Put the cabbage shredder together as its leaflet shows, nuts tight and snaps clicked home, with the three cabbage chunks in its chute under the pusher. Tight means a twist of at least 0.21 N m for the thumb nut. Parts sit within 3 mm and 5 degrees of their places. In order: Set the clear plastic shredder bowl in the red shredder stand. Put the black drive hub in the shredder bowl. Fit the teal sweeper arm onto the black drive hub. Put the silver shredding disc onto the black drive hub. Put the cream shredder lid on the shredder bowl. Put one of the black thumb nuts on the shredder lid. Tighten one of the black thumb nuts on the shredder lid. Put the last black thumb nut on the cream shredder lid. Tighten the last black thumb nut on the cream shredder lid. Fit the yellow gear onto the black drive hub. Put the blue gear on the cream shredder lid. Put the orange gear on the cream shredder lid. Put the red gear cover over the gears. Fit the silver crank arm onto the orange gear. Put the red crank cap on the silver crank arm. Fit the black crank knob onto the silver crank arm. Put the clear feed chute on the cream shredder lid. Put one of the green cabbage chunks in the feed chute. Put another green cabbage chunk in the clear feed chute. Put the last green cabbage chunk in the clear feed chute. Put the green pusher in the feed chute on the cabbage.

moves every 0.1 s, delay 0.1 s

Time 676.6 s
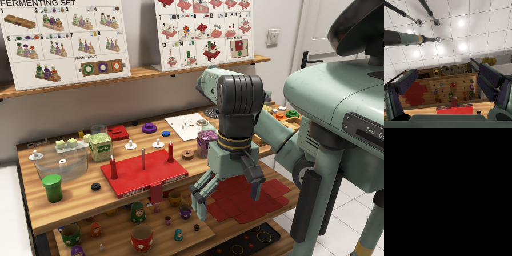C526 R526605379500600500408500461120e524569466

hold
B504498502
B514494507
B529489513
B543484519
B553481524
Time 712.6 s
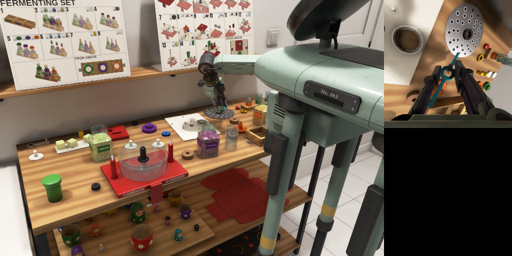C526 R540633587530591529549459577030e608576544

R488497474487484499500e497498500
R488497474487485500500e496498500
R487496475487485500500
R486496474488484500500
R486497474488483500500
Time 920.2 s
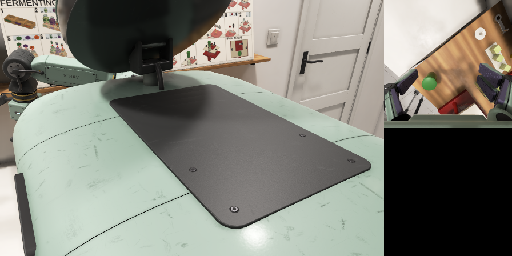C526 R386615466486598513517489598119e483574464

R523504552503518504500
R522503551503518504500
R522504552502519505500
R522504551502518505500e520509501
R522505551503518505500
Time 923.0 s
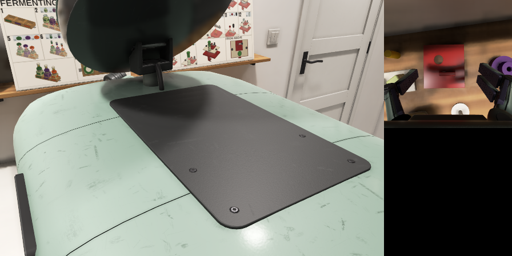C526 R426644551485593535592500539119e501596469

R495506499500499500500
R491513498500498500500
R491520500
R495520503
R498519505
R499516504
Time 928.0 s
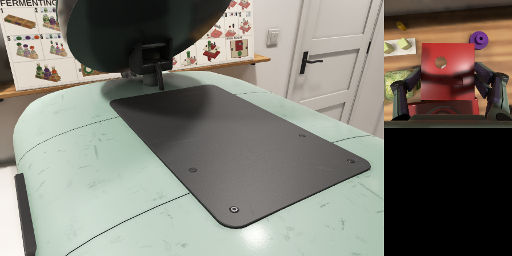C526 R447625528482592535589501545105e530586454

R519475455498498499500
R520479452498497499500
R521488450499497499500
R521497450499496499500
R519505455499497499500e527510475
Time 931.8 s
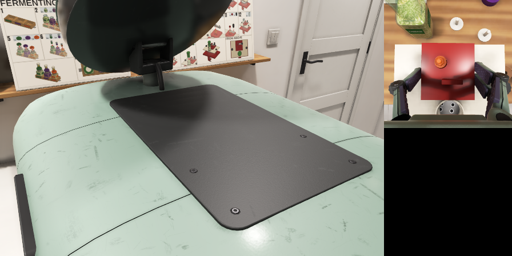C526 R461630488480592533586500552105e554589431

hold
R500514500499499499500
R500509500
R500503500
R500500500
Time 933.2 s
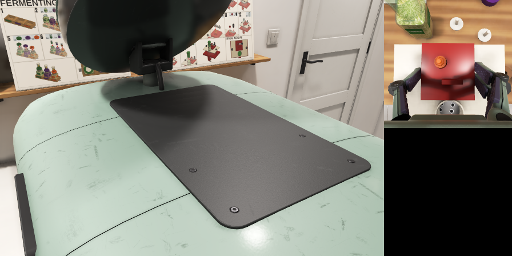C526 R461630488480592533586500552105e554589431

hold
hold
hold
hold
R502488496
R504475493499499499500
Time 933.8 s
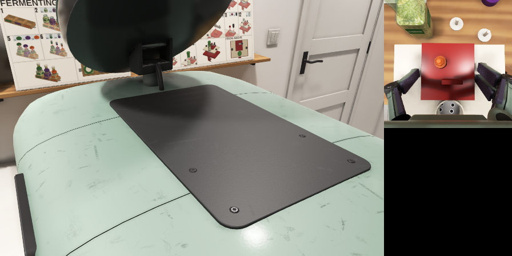C526 R461630488480592533586500552115e554588430

R504470492
R499474493500500500500
R484480496501500500500
R468485498502500499500
R453491500503499498500e466479529
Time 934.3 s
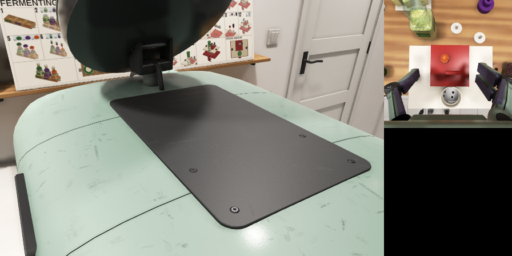C526 R460617485481592533585499552115e552582430

R445495502504499499500e458492540
R442501503504499499500e453499543
R443505503504500500500e451507542
R444508503504500500500e450504535
R443511504503500500500e449498528
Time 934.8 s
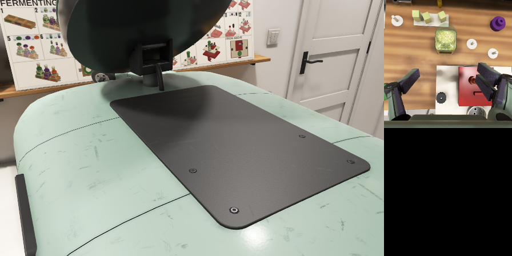C526 R433616486483591538585494553115e531578449

R444513505503500500500e447503526
R444514506504499500500e446513526
R445517509504499500500e448515522
R446520513504500501500e450509515
R449524517504500501500
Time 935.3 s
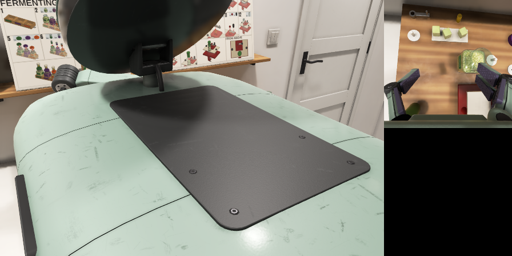C526 R404622490484589543584490553115e503581464

R453526521504499501500
R456527525503499501500
R457526528503499501500
R456524530503499502500
R456521532503500502500
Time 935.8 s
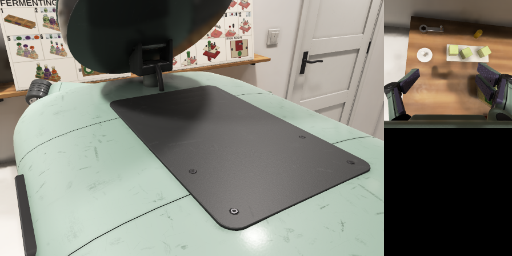C526 R380635502483587547584488553115e480587469

R456515533502501503500
R456509534501501504500
R460506532500502505500
R468505528500502505500
R482503518
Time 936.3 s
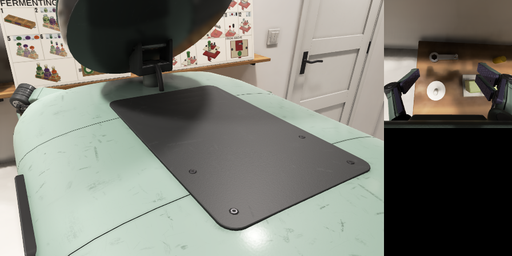C526 R357642518481585548586491551115e457595467

R494501508
R501500502501501501500
hold
hold
hold
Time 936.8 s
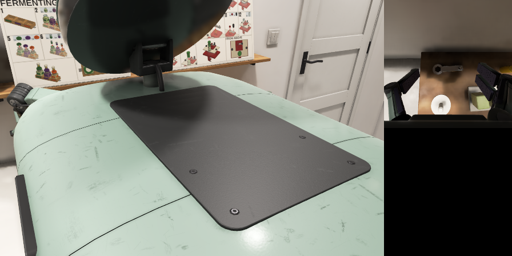C526 R353643523479585549587493549115e452597466

hold
R499507502500497500483
R498515503500495500500
R498520505
R497518506
R497516506
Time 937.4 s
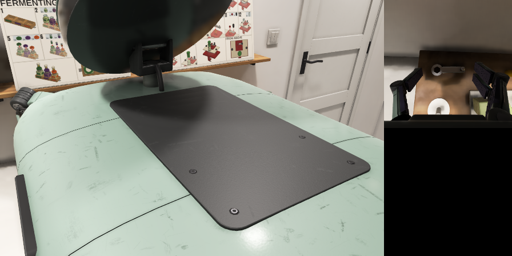C526 R352648524477585548585493553102e452600466

R498514505
R498508503
R499503501
hold
hold
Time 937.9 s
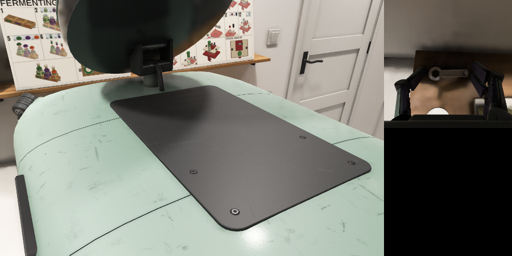C526 R351653526477585548584493553098e451602466

R500499501500500500490
R500497501500500500490
R500497501501500500460
R500498500501500499460
R500500500500500500460
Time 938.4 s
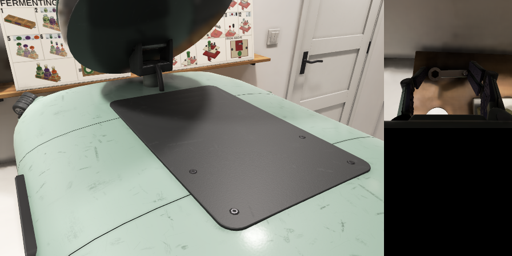C526 R351652526476584548584493553084e451602466

R500500500500500500490
R500500500500500500490
R500500500500500500490
hold
hold
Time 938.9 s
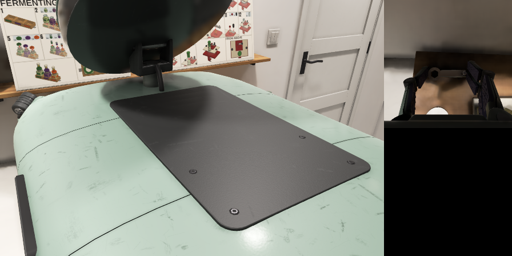C526 R351652526477584548584493553082e451602466

R501491497
R502483495
R502485496
hold
hold
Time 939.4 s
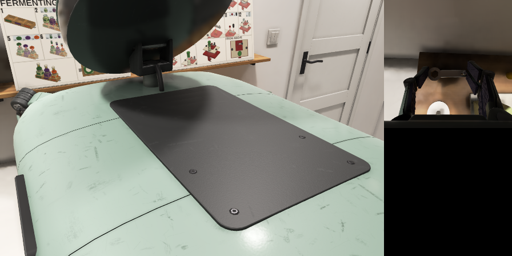C526 R352647525476584548584493553082e452599466

R500500500
R501498497500501500500
R505492483501503501500
R511485468502507501500
R521480460503509501500
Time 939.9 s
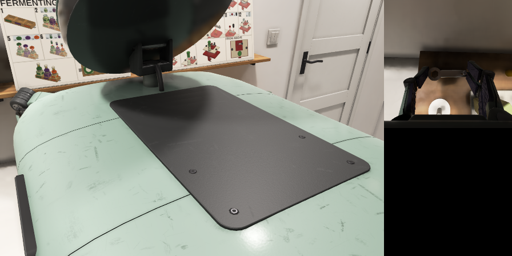C526 R353646520477584550586493551082e456596467

R530481460502510501500
R540481466500510501500
R546479473499511500500
R550477481498511499500
R551477485497511499500
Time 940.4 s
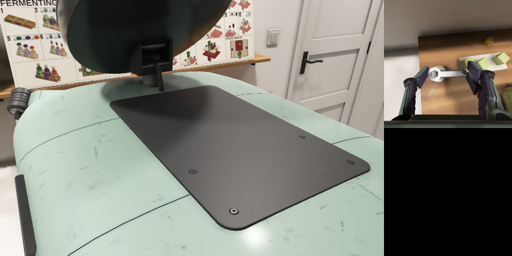C526 R368636503483582556593494536082e469588468

R552476487496512499500
R552477488497512499500
R553476490497512499500e536487495
R553478492498512499500e535489494
R554480495498512499500
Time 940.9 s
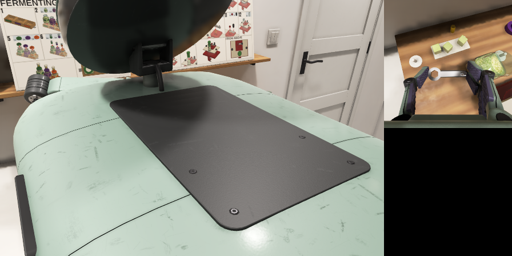C526 R397623495496584554599495515082e492579465

R555482497498512498500
R557484500498513499500
R557485502499513499500
R557487503500513499500
R557488503500513499500
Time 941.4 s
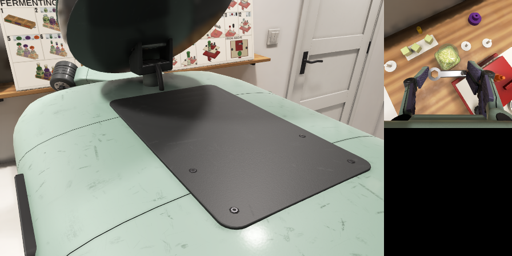C526 R423615494506585552600495496082e509575460

R557491504500513499500
R558495504500513499500
R553502503501512499500e536507482
R543507502501510500500
R526506501501507500500
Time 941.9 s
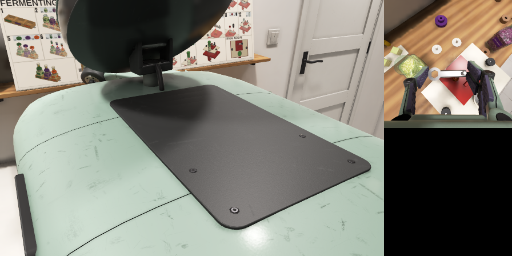C526 R454612494519584550596494473082e531577448

hold
hold
hold
R503501494498500494500
R506503488497500489500
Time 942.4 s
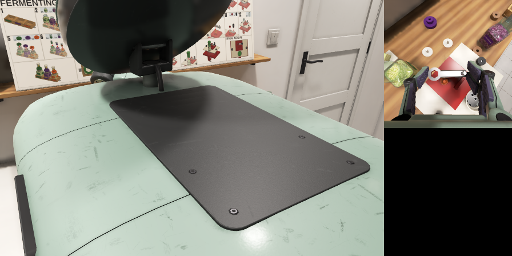C526 R458613495521584550595494469082e533577447

R505504487497500489500
R504505490498500492500
R503504494498500495500
hold
R500500500
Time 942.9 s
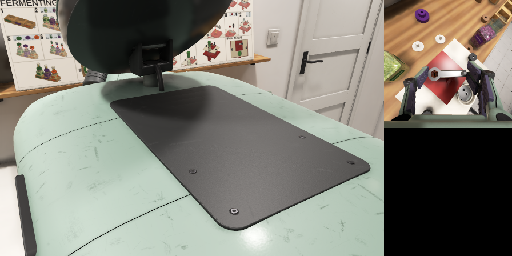C526 R460616489534582546593478470082e529572448

hold
hold
R500502500
R500504500
R500505500
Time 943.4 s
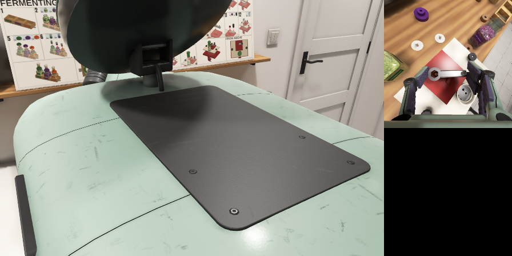C526 R460616489534582546593478470082e529573448

R500504500
R501502499
R502501498
R503501499501500501500
R504501501501500502500
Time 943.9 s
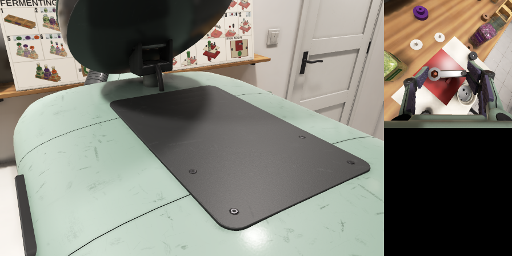C526 R461617489534582546593478470082e529573448

R503501500501500503500
R502502498501500504500
R501503498501500505500
R501504500501500506500
R501504501501500506500
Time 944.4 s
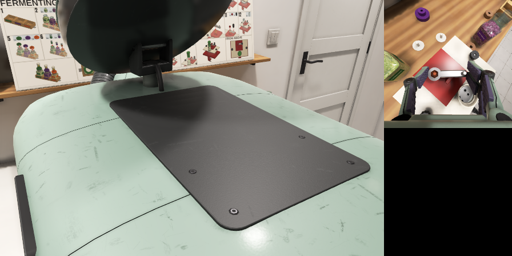C526 R462618489528583548594486469082e533576446

R500505501501500505500
R499504500501500504500
R498504500
R499504500
R500503500500500501500
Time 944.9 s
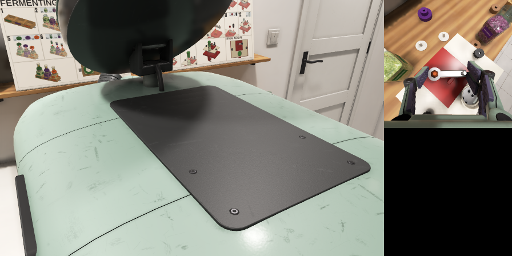C526 R461620489522584550595493469082e537579445

R500502500
hold
hold
R500500500500500500510
R500500500500500500509
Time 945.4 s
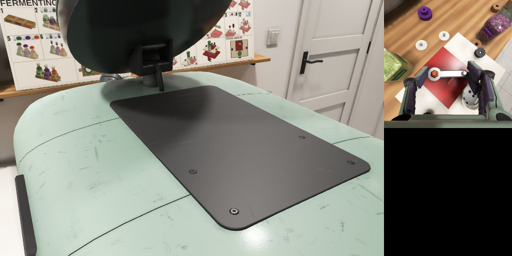C526 R461621489521584550595494469082e537580445

hold
hold
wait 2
R498491495
R496481490
R495475487
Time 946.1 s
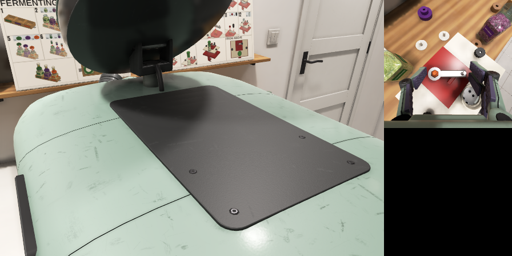C526 R461620488521584550595494469091e537579445

R495475488
R496477491497499505500
R497480494493498510500e510500492
R499486498491497514500e517504488
R500491501491497514500e517511491
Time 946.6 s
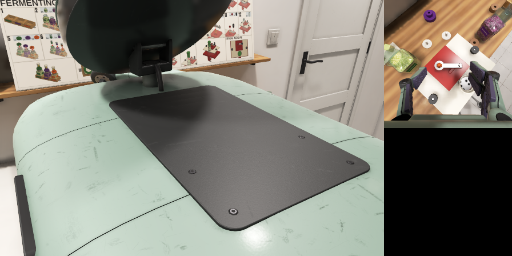C526 R459608483515587546596500471091e537575443

R500495502490497515500e515520496
R500497503490497514500e514518495
R500498502494498509500
R500499501
hold
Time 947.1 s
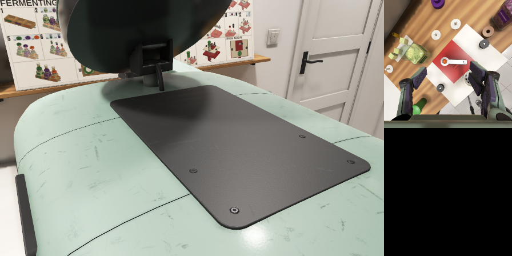C526 R459605484491594533595518474091e544582439

hold
hold
B501498500
B502493500
B504488500
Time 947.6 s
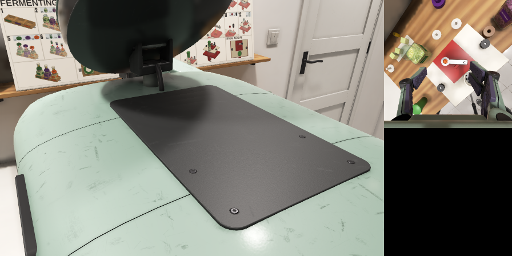C526 R459605484491594533595518474091e544582439

B506483500
B508479500
B510474501
B511470501
B512467501
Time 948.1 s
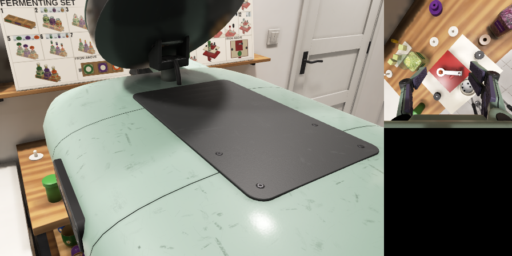C526 R466605493491594533595518474091e550582447

B513464500
B515461500
B516458500
B516457501
B516456501
